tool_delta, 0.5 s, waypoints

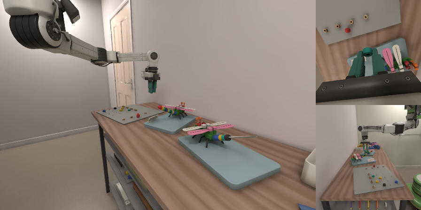R -40 129 970, -5 100 6, 77 0 64, 21. Base. Camera 325, 0 23 97, 100 1 0

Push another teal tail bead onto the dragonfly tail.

R500500500499501500493 B467383346
